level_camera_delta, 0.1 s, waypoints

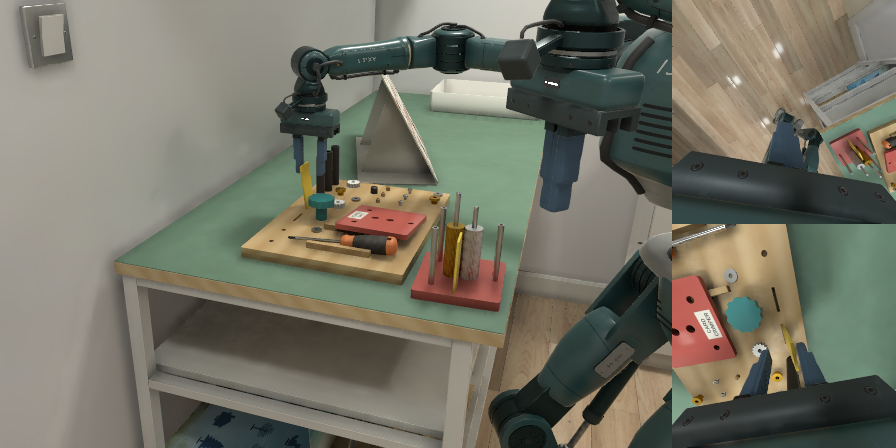R -47 406 1264, 0 100 0, -94 0 34, 36. L 207 207 565, 0 100 0, -45 0 89, 0. Base. Camera 1310, 1 39 92, 100 -1 0

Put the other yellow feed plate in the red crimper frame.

R500499500500499500464 L500500500500500500501 B500500500
